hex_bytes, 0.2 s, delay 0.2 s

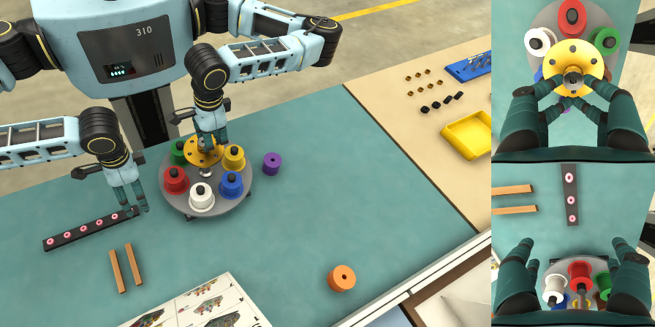R -233 652 330, 0 100 0, -38 0 92, 112, tips 19 -64 131, 19 64 131, -19 64 131, -19 -63 132. L -47 584 435, 0 100 1, -42 -1 91, 24, tips 19 20 131, 19 -20 131, -19 -7 127, -19 7 127. Base. Camera 783, 6 84 53, 100 -7 0

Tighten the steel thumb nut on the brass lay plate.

8008008008008008000008008008008008008008008008008008008008127A27FF8127E9D2EEA780282180B8007CA8198007F480280080C802800800800
